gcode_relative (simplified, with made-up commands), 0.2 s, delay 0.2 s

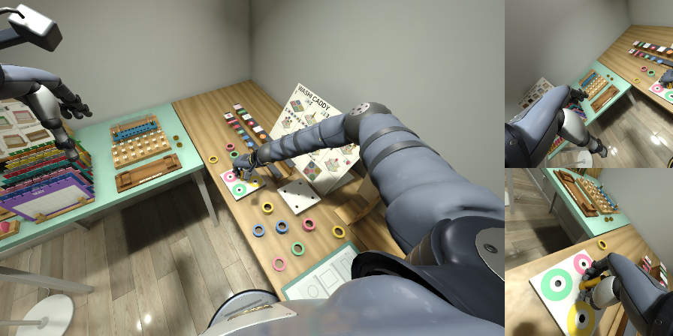R 596 -154 39, 0 0 -100, 81 59 -1, 16, tips 15 31 124, 24 61 125, 6 63 124, -9 41 57, -21 40 52. L 474 173 496, 0 0 -100, -100 0 0, 96, tips 15 12 123, 21 -106 124, 4 -106 125, -13 -107 122, -28 -104 102. Base. Head -20 52. Camera 121 -25 729, 58 -21 -79, -34 -94 0

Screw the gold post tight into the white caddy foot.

T1 G91 G1 X1.2 Y-0.8 Z0.1 A-0.1 B0.1 C-13.0 S0.8
T1 M100 (thumb) -0.2 -3.0 1.1
T1 M100 (index) 0.9 1.3 1.3
T1 M100 (middle) 0.0 1.0 0.1
